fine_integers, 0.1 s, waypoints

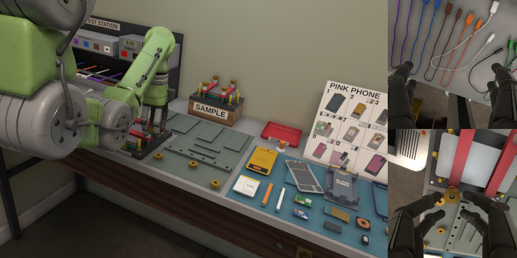R 483 -70 83, 0 0 -100, 92 39 0, 34, tips 18 -25 146, 18 25 147, -18 21 146, -18 -21 146. L 496 480 145, 0 0 -100, 50 -87 0, 126, tips 18 74 147, 18 -74 147, -18 -74 147, -18 74 147. Base. Camera -122 -545 498, 77 43 -46, 54 -84 11
48291,-7046,8265,17306,26193,0,3421,1814,-2489,14649,1842,2532,14701,-1842,2121,14589,-1842,-2131,14592,49638,47967,14542,30358,8072,-28,12610,1842,7400,14658,1842,-7407,14654,-1843,-7407,14654,-1842,7406,14654,0,0,0

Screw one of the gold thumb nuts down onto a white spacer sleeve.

48744,-6720,8278,13109,28541,-11,3487,1812,-2508,14642,1842,2613,14690,-1842,2350,14621,-1842,-2384,14632,49672,47978,14521,30324,8033,-13,12610,1842,7400,14657,1842,-7408,14654,-1842,-7407,14654,-1842,7407,14654,-39,-16,1
